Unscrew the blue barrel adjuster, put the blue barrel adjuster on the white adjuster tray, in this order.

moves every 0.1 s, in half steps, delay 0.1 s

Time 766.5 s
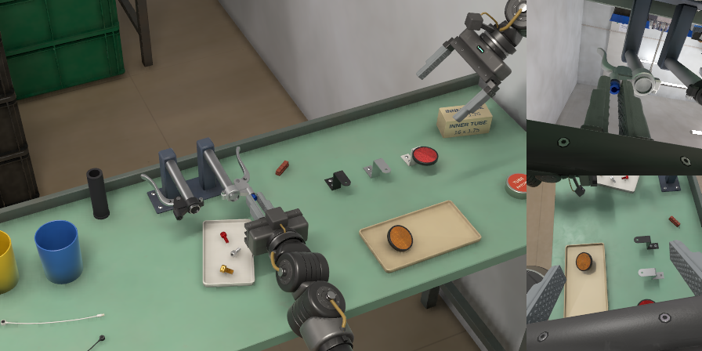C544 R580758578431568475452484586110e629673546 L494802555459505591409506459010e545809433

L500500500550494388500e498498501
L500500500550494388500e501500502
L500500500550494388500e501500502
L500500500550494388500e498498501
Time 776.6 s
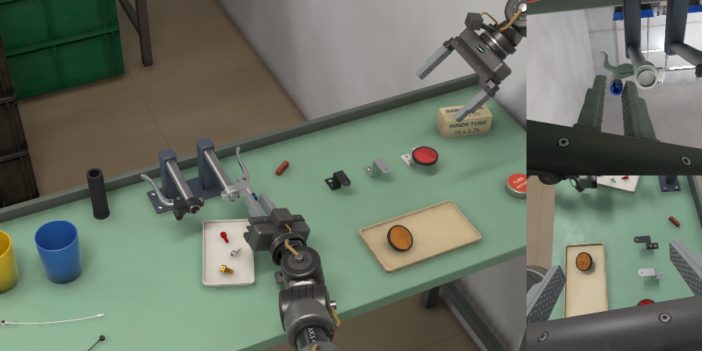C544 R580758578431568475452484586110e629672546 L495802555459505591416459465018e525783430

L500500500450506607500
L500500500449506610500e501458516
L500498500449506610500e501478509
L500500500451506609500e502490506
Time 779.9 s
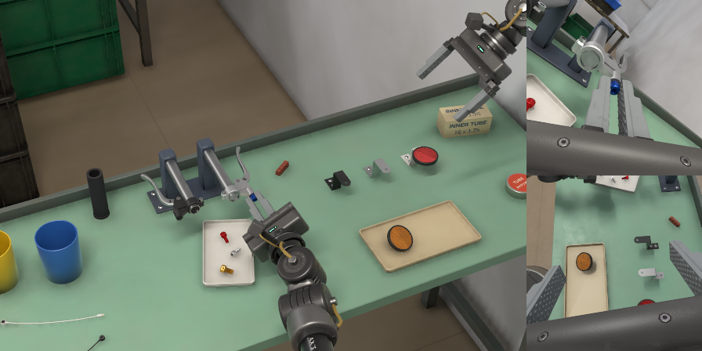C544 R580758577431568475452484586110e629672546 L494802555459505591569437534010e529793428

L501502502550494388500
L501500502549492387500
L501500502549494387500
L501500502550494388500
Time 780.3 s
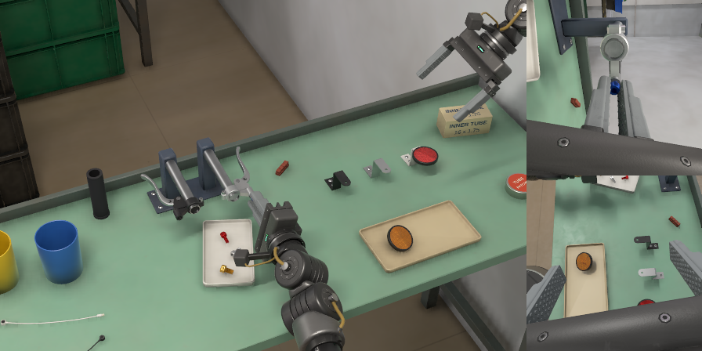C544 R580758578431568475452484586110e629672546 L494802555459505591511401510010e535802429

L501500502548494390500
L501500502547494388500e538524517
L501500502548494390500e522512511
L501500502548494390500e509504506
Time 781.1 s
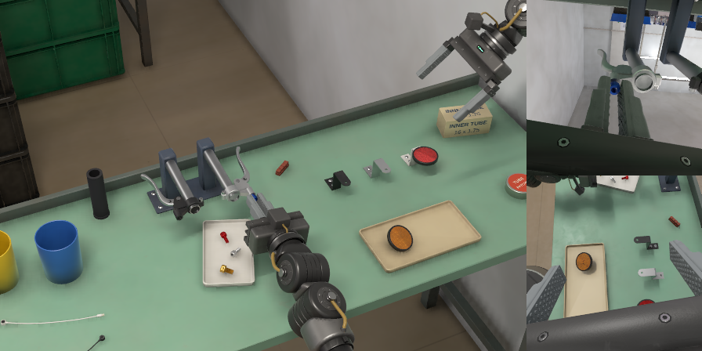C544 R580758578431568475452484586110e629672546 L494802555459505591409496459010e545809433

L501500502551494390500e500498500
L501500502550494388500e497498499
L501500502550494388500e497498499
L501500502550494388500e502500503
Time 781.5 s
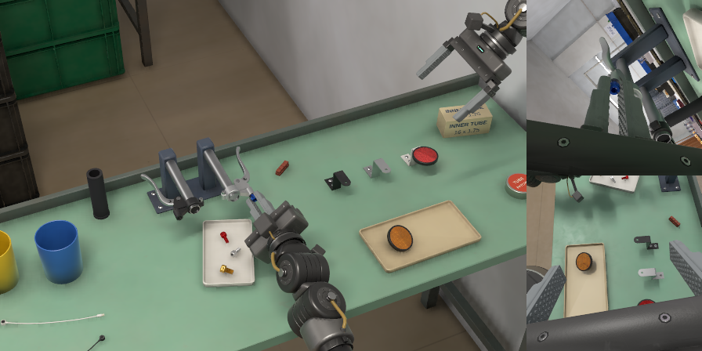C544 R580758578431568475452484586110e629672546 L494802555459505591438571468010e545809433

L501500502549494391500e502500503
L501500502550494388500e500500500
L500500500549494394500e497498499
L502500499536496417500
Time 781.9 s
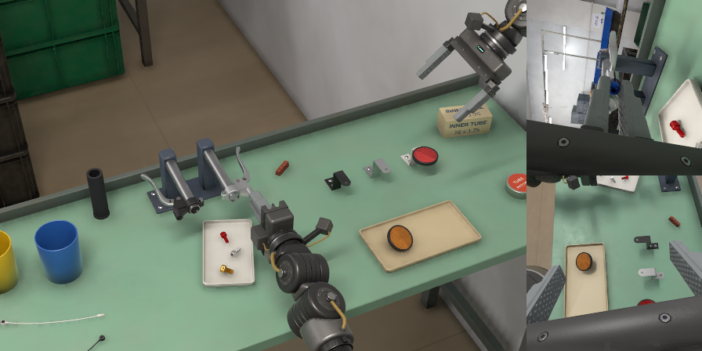C544 R580758578431568475452484586110e629672546 L494802555459505591508600498010e545809433

L502500496523496445500e504506499
L502500496511498473500
L502500496503500491500
hold
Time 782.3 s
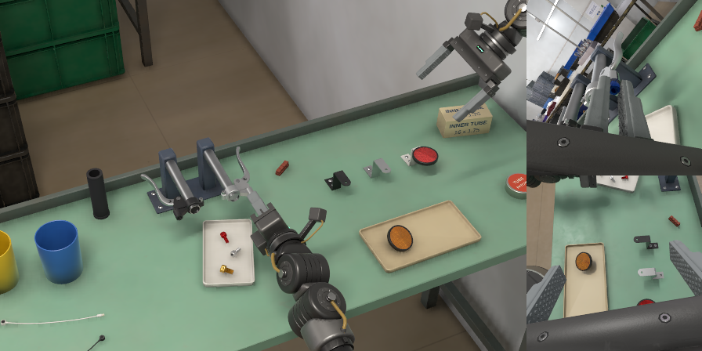C544 R580758578431568474452484586110e629673546 L494802555459505591540591513010e545810433

hold
L502500499493500515510
L503500501484502533508
L501500502469504565500
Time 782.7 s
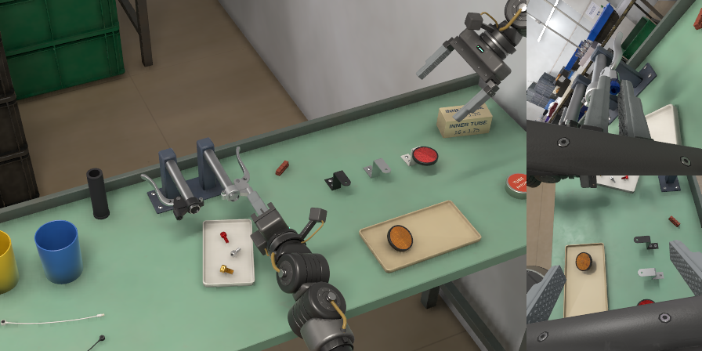C544 R580758578431568475452484586110e629672546 L495802555459505591535593511014e545810433

L497500499457506593500
L497502499451506606500e446458481
L499500498449506610500
L499500498450506612500
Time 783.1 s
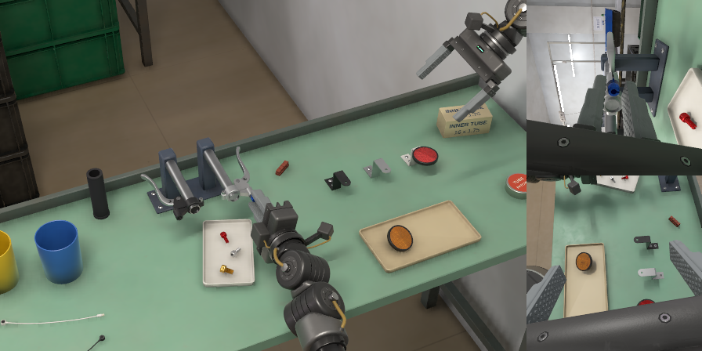C544 R580758578431568475452484586110e629672546 L495802555459505591474595483018e537804430

L502500499451508609500
L500500500451506609500e463444499
L500498500449506610500
L499500498449506610500
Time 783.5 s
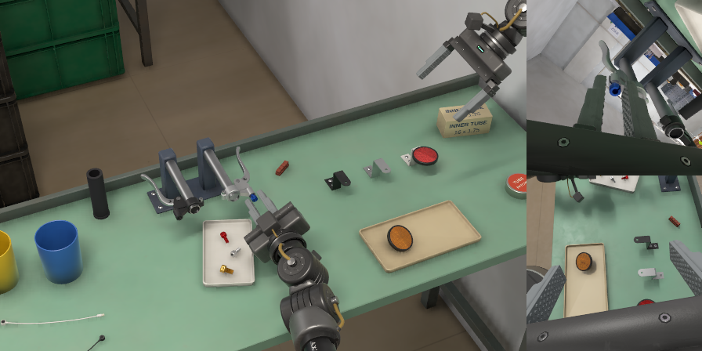C544 R580758578431568475452484586110e629672546 L495802555459505591417540461018e529795428

L499500498451506609500e477436509
L500500500451506609500
L501498502451506609500
L500500500449506610500
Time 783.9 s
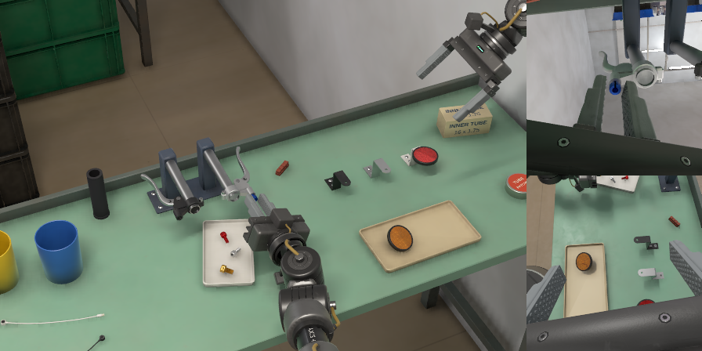C544 R580758578431568475452484586110e629672546 L495802555459505591416459464018e524782430

L500500500449506610500
L500500500451506609500e501456516
L500498500451506609500e501480504
L500500500449506610500e500494500
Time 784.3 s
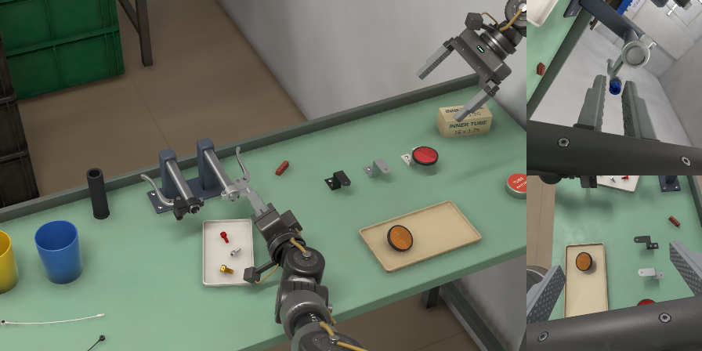C544 R580758578431568475452484586110e628672546 L494802555459505591470405491018e524771433

L500500500451506609500e501494502
L502500499451506609500e500498500
L502500499449506610500e499500498
L500500500450506612500e501502497
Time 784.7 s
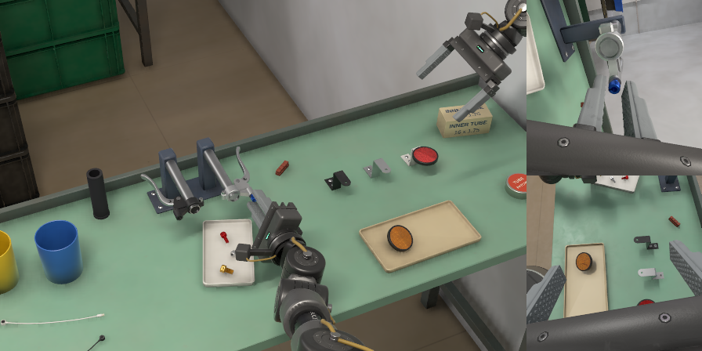C544 R580758578431568475452484586110e629672546 L495802555459505591544413524018e524770434

L500500500450506612500e502500499
L500500500450506612500e501502502
L500500500449506610500e500496500
L500498500449506610500e500498500
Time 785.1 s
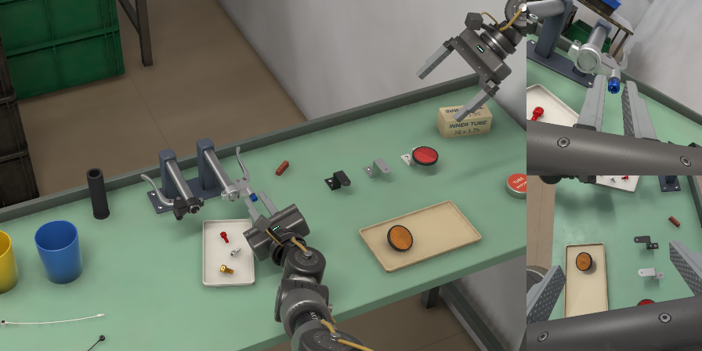C544 R580758578431568475452484586110e629672546 L494802555459505591589479541018e524770434

L500498500450508612500e500500500
L499500498450508612500e499502496
L499500498455506604500e500502500
L502500499470504566500e499502498
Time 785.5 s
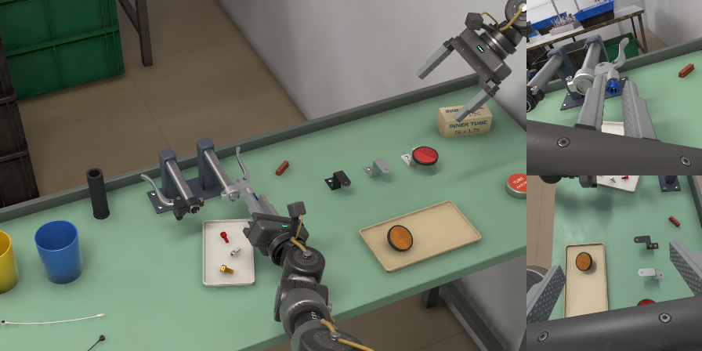C544 R580758578431568475452484586110e629672546 L494802555459505591575558530018e524770434

L502500499488502528500
L500500500
L500500500500500500481
hold
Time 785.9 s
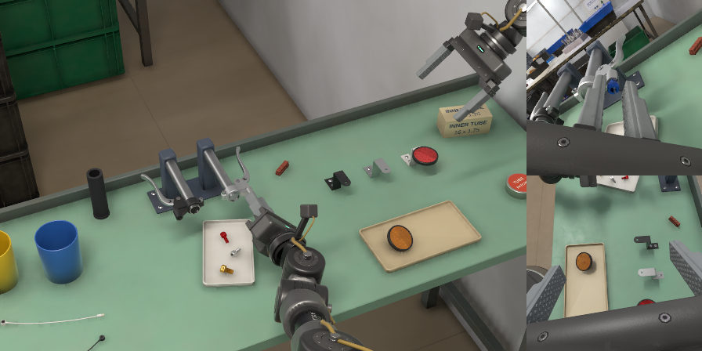C544 R580758578431568475452484586110e629673546 L494802555459505591562575523018e523770434

hold
hold
hold
hold
L503502501518498459500
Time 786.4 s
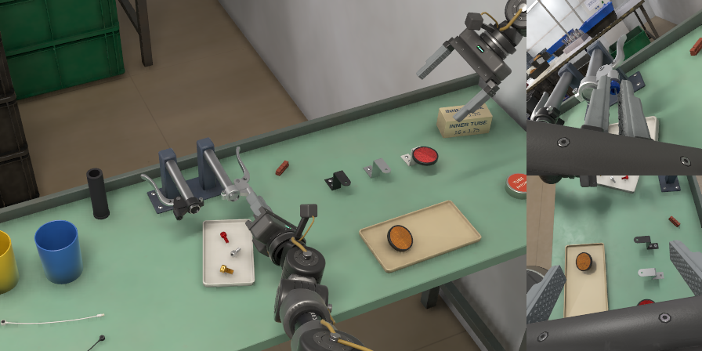C544 R580758578431568475452484586110e629673546 L494802555459505591562575524010e524770434

L503502501537496416500
L503502501549496391500
L502502499550496388500
L502502499549494387500
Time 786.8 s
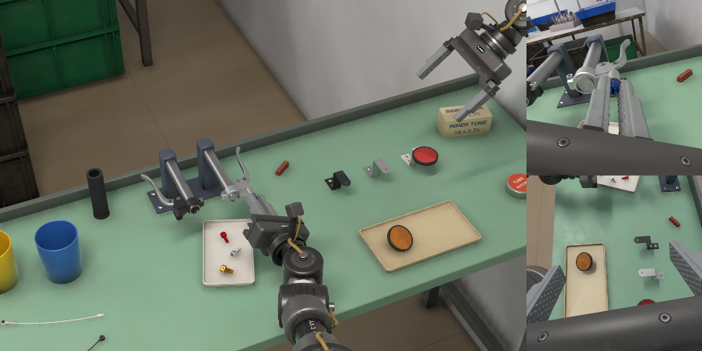C544 R580758577431568475452484586110e629673546 L494802555459504591589525539010e524781430

L503502501549494387500
L503502501550494388500
L503500501551494390500
L503500501551494387500
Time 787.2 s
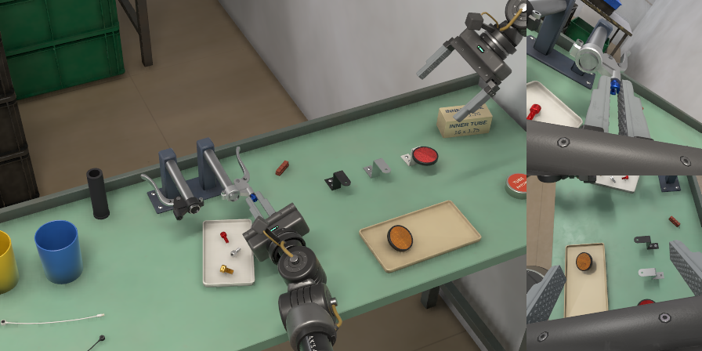C544 R580758577431568475452484586110e629673546 L494802555459505591580454539010e527791428

L503500501550494388500
L503500501549494387500
L503500501549494387500
L503500501550492388500
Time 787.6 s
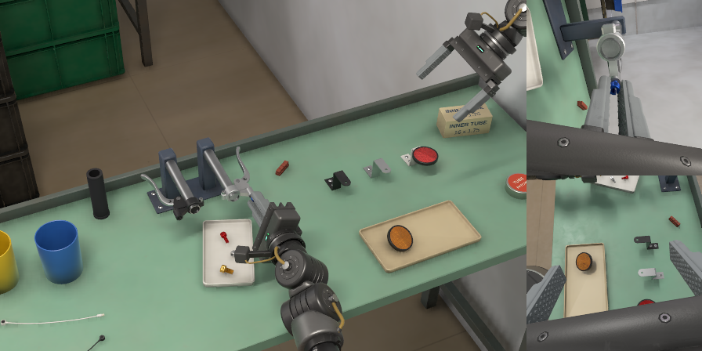C544 R580758578431568475452484586110e629673546 L494802555460505591521403514010e534802429

L501500502550492388500
L501500502550494388500e544524518
L501500502550496388500e521510510
L501500502550496388500e504502502
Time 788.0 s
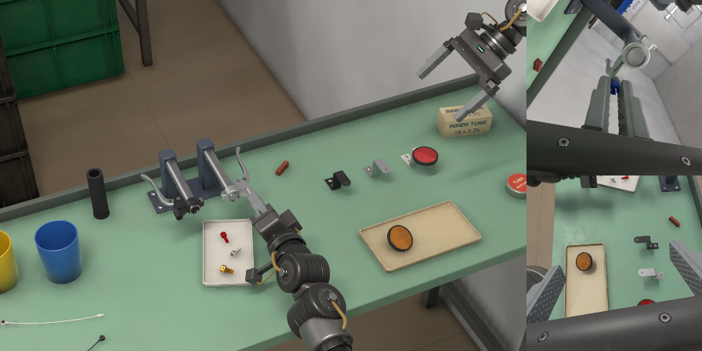C544 R580758578431568475452484586110e629672546 L494802555459505591448416481010e544809432

L501500502549494387500e496498498
L501500502549494387500e498498501
L501500502550496388500e500498500
L501500502552496389500e500498500
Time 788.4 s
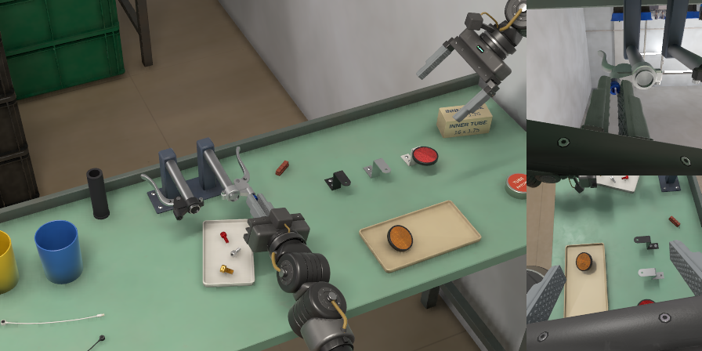C544 R580758578431568475452484586110e629673546 L494802555459505591410485460010e545810433

L501500502551494390500e496498498
L501500502548494390500e501500502
L501500502548494390500e501500502
L501500502549494391500e500498500
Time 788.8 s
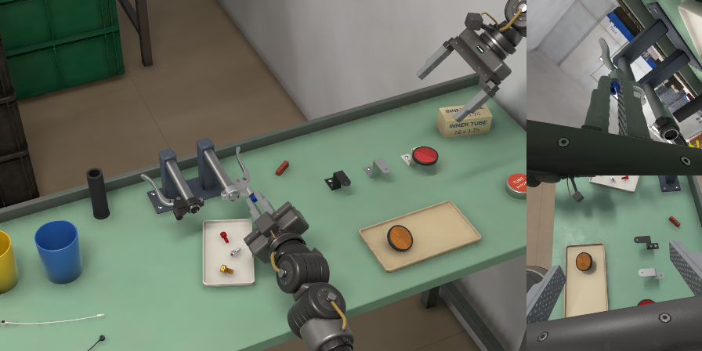C544 R580758578431568475452484586110e629673546 L494802555459505591431564466010e545809433

L501500502551494390500e497498499
L501500502550494388500e501500502
L501500502548494392500e503500501
L502500499536496417500e502502499
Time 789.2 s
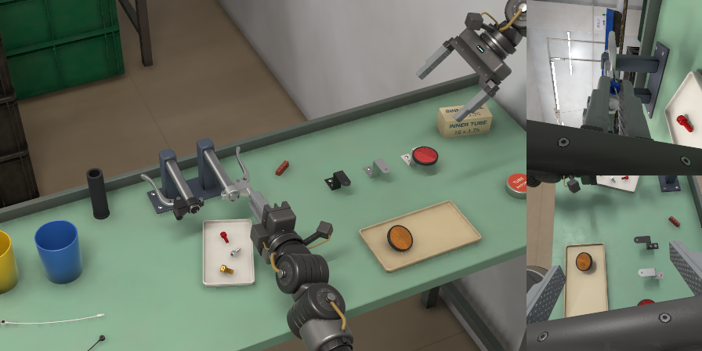C544 R580758578431568475452484586110e629673546 L494802555459504591498600494010e545810433

L504500495523498445500e499504496
L504500495511498473500
hold
hold
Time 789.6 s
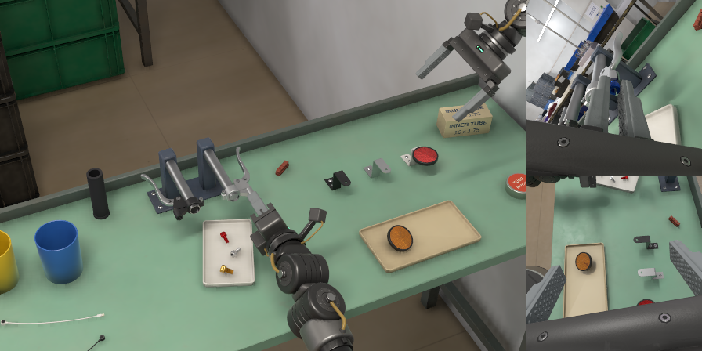C544 R580758578431568475452484586110e629672546 L494802555459505591540591513010e545810433

L503500498493502515510
L503500501484502533508
L500500500469504565500e464478486
L497500499458506591500
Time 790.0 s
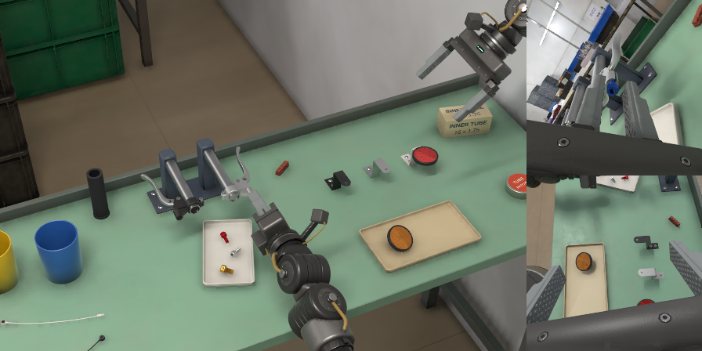C544 R580758578431568475452484586110e629673546 L495802555459505591531595509018e544809432

L497500499451506606500
L499500498449506610500e451454485
L500498500449506610500
L500500500449506610500
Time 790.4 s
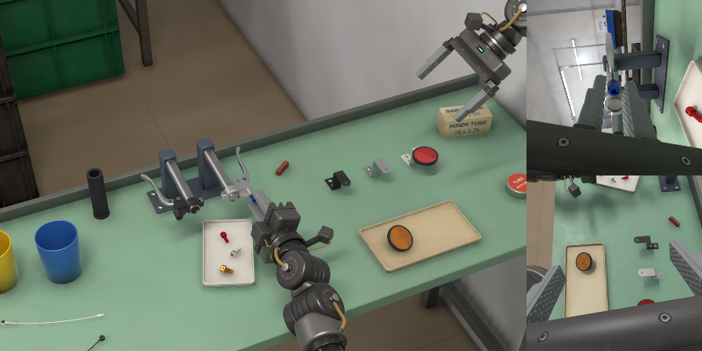C544 R580758578431568475452484586110e629673546 L495802555459505591464591479018e535802429

L500500500451506609500e462442497
L500500500451506609500
L499500498451506609500
L500500500449506610500e478436507
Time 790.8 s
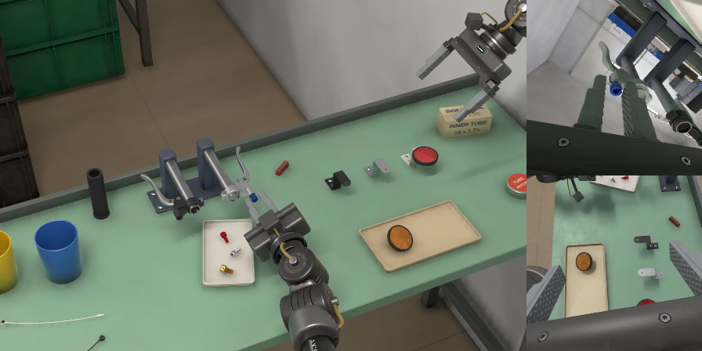C544 R580758578431568475452484586110e629673546 L495802555459505591414530459018e527791428

L500500500451506609500
L500498500449508610500
L500500500449506610500e493432522
L500498500451506609500
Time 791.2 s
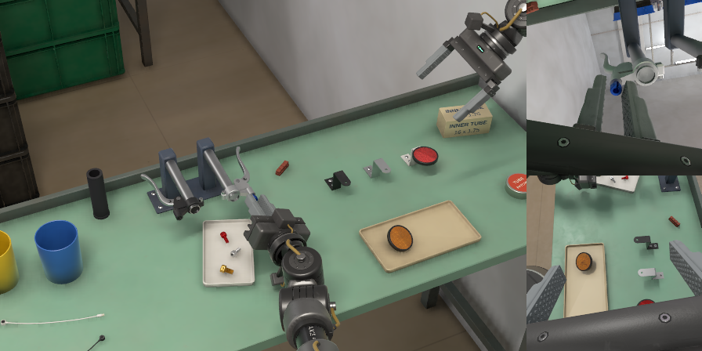C544 R580758578431568475452484586110e629672546 L495802555459505591420449467018e524779430

L502500499451506609500e501458516
L499500498451506609500e501486504
L500502500449506610500e501500497
L500500500449506610500e500502500
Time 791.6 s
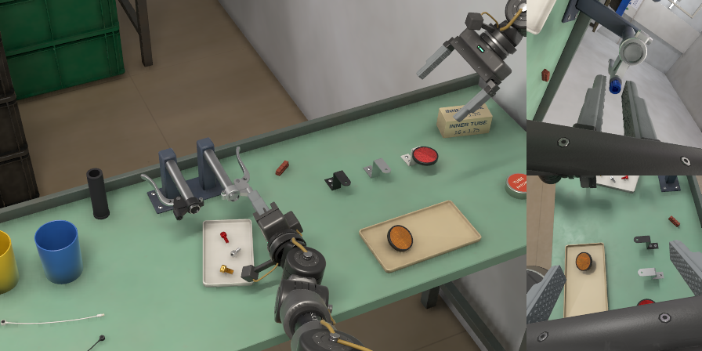C544 R581758578431568475452484586110e629672546 L495802555459505591479402496018e523770433

L500500500450506612500e501496502
L502498499450506612500e499498503
L502500499450506612500e500500500
L500500500449506610500e500500500
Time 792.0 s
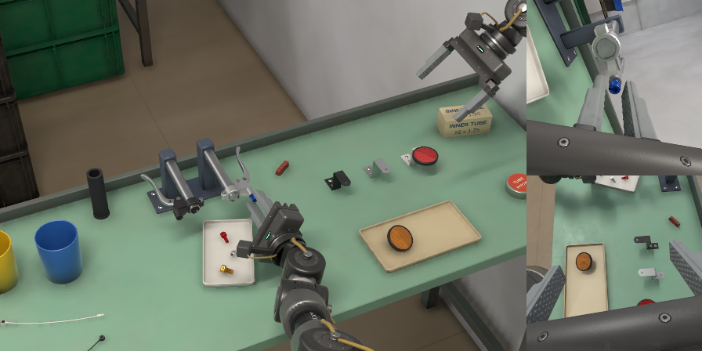C544 R580758578431568475452484586110e629672546 L495802555459505591559426531018e523770434

L500500500450506612500e501504502
L500498500450506612500e501504497
L500500500449506610500e500502500
L499500498449506610500e499498498
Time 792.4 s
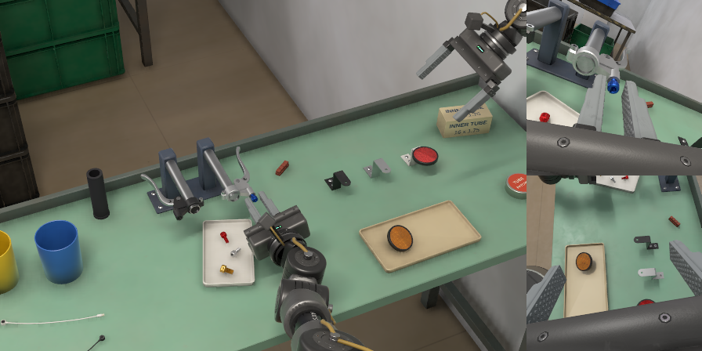C544 R580758578431568475452484586110e629672546 L495802555459505591591500541018e523770434

L500500500450508612500e501494502
L500500500455508604500e501498502
L500498500469504568500e499504498
hold
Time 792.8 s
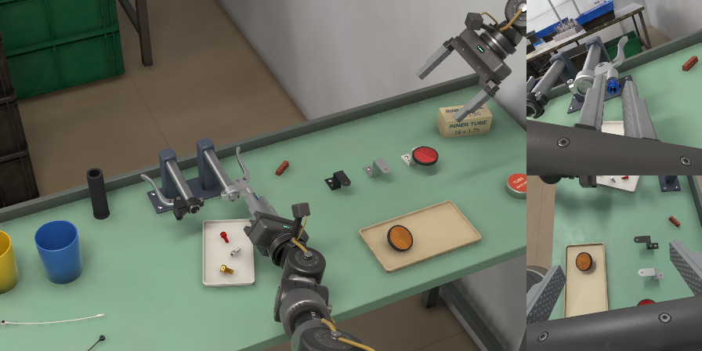C544 R580758578431568475452484586110e629672546 L495802555459505591570566528018e524770434

L501500497497500507500
L502500499500500500481
hold
hold
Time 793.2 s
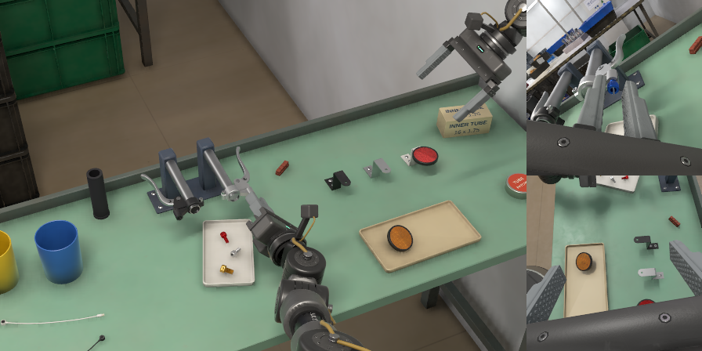C544 R580758578431568475452484586110e629672546 L495802554459505591561575523018e523770433

hold
hold
hold
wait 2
L503500501519500458500
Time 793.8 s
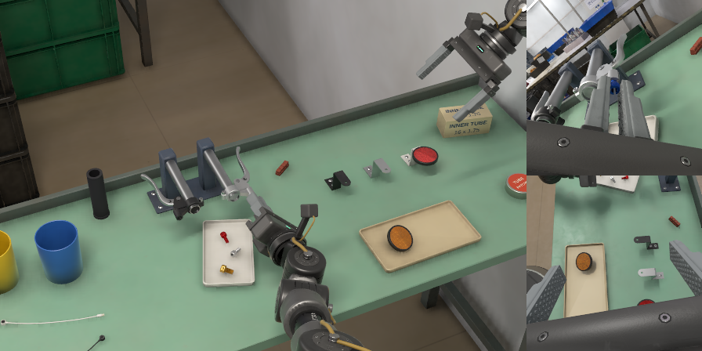C544 R580758578431568475452484586110e629672546 L494802554459505591562575524010e523770433

L503500501539496415500
L503500501549494391500
L503500501551494390500
L503500501551496390500
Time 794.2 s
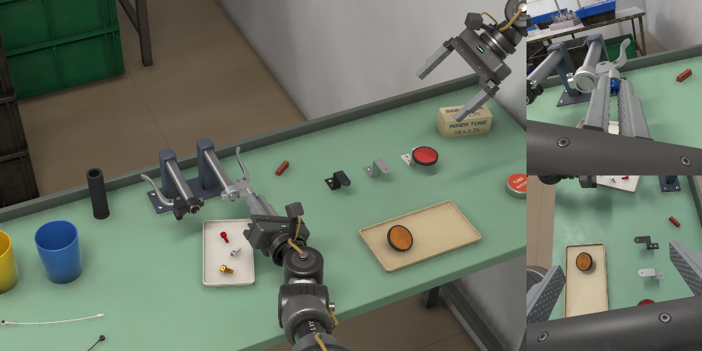C544 R580758577431568475452484586110e629672546 L494802554458505591586535537010e523778431

L503500501550496388500
L503500501551496387500
L503500501550494388500
L503500501550494388500
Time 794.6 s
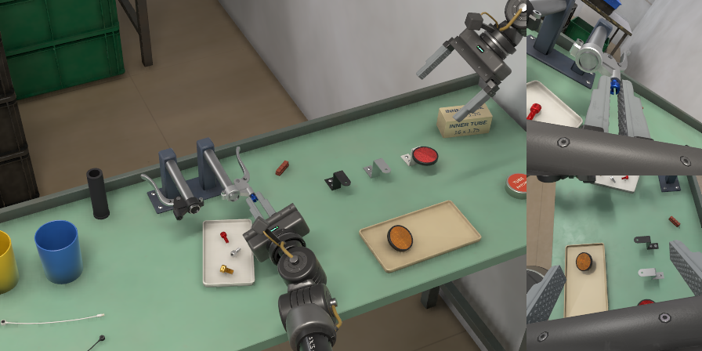C544 R580758577431568475452484586110e629672546 L494802554460505591575445536010e528794428

L501500502550492388500
L501500502551492387500
L501500502550494386500
L501500502550494388500
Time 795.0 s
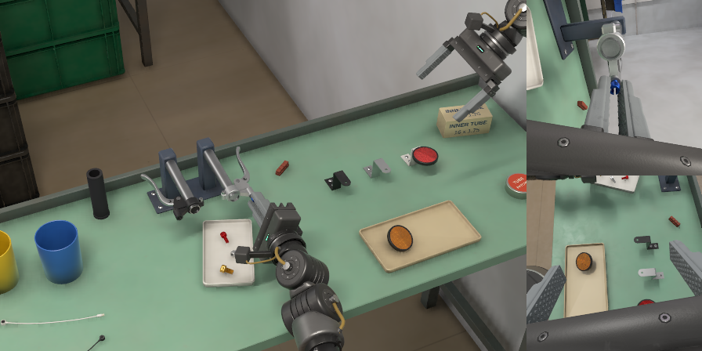C544 R580758577431568475452484586110e629672546 L494802554459505591521403514010e535802429

L501500502548494390500
L501500502548494390500e538524517
L501500502549494387500e518510509
L501500502549494387500e509502506
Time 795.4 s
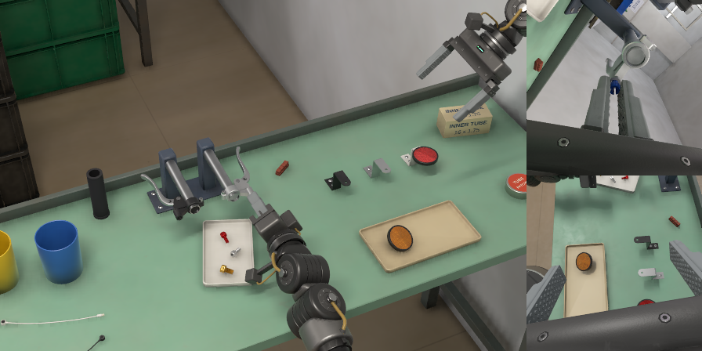C544 R580758578431568475452484586110e629673546 L495802554459505591449416481010e544809432

L501500502550496388500e504500502
L501500502551494390500e500498500
L501500502551494387500e494496499
L501500502550496388500e497498499
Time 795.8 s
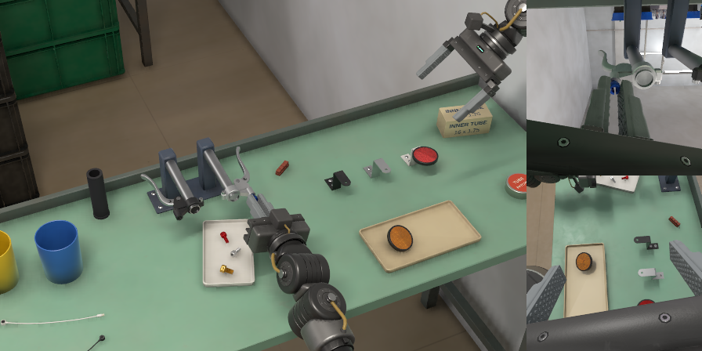C544 R580758578431568475452484586110e629672546 L495802554458505591409496459010e545810432

L501500502551496390500e501500502
L501500502549494391500e501500502
L501500502549494391500e497496499
L501500502548494390500e500498500
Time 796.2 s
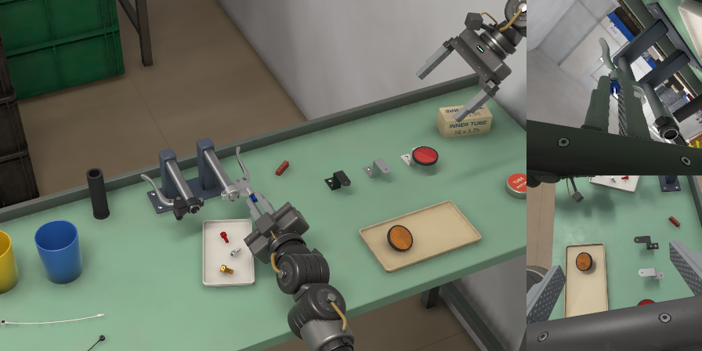C544 R580758578431568475452484586110e629673546 L495802554459505591431564466010e545810432

L501500502550494388500e501500502
L501500502550494388500e501500502
L501500502547494395500e497498499
L502500499536496417500e498500497
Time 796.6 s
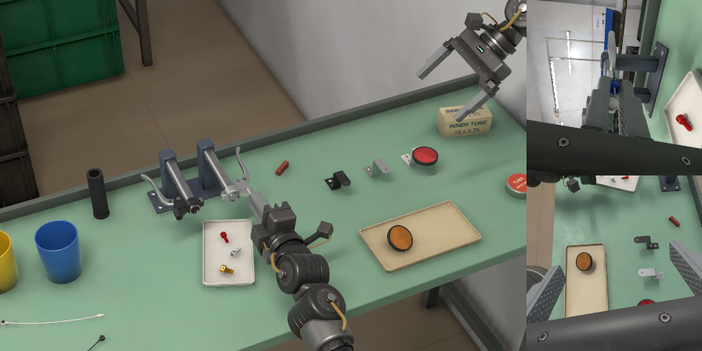C544 R580758578431568475452484586110e629673546 L495802554459505591498600494010e545810432

L502500496523496445500
L504500495512498472500
hold
hold
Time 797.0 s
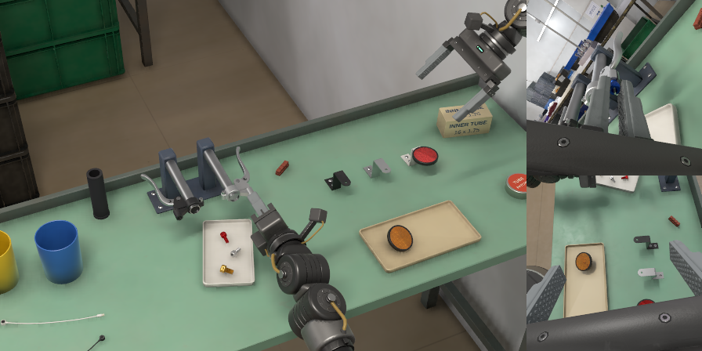C544 R580758578431568475452484586110e629673546 L495802554459505591539591513010e546811433

L505500497
hold
L503500498494502509510
L503500501489502522508
L503500501477504547500e470482489
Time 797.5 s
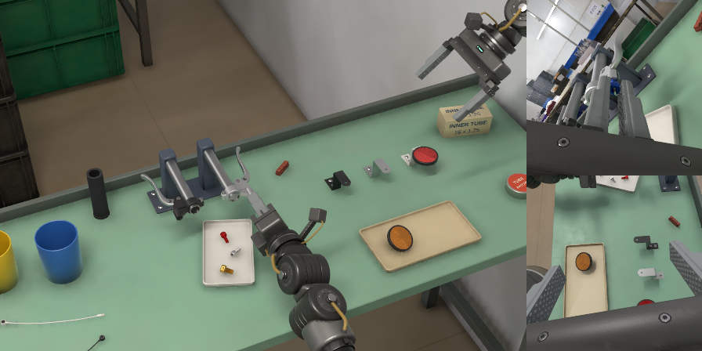C544 R580758578431568474452484586110e629673546 L495802554459505591539591513010e546811433

L500500500464504578500
L496500498454506602500
L497502499449506610500e447458483
L499500498449506610500
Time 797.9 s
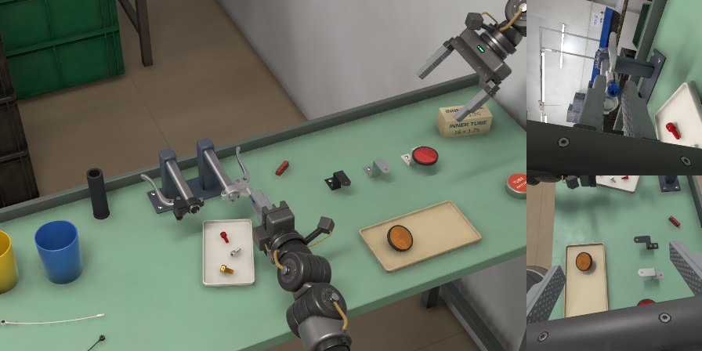C544 R580758578431568475452484586110e629672546 L495802555459505591492599491018e539806430

L500500500451506609500
L500498500451506609500e459444494
L500500500451506609500
L499500498451506609500
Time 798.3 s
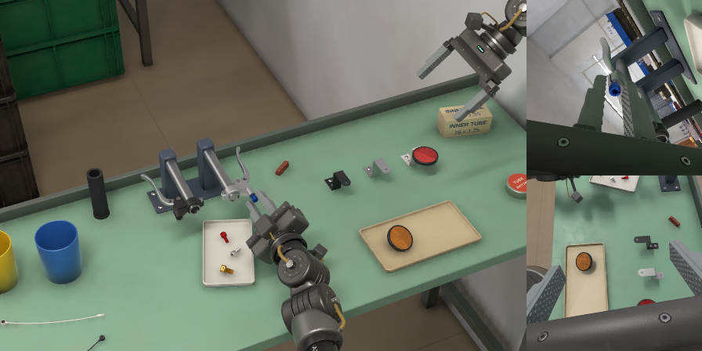C544 R580758578431568475452484586110e629673546 L495802555459505591427558464018e530796428

L499500498449506610500e473436506
L500500500449506610500
L500500500449506610500
L501500502451506609500e491434518
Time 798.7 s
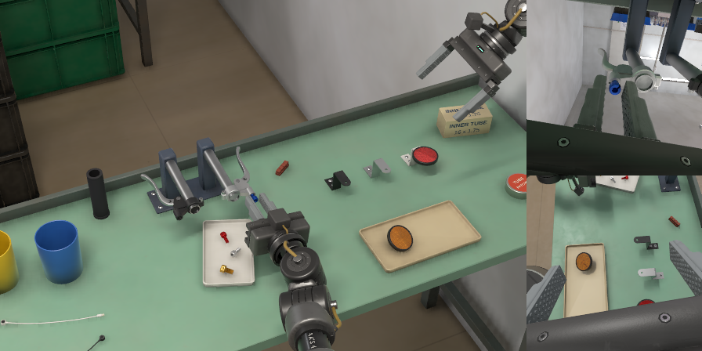C544 R580758578431568475452484586110e629672546 L495802554459505591411478461018e524784429

L500498500451506609500
L500498500450506607500
L500500500450506607500e502464513
L500500500451506609500e502488503
